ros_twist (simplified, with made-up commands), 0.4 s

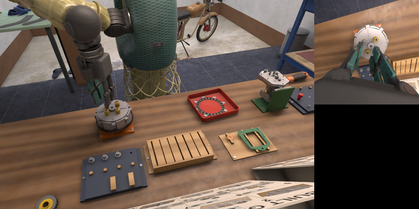R 728 -341 137, -1 1 -100, 56 83 0, 28. Base. Camera 1266 -307 529, -73 20 -65, 29 96 -4

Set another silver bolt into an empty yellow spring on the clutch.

twist: {linear: {x: 0.079, y: 0.003, z: -0.013}, angular: {x: 0.01, y: -0.01, z: 1.89}}
gripper: {position: 0.028}
cmd_vel: {linear: {x: 0.000, y: 0.000}, angular: {z: 0.000}}
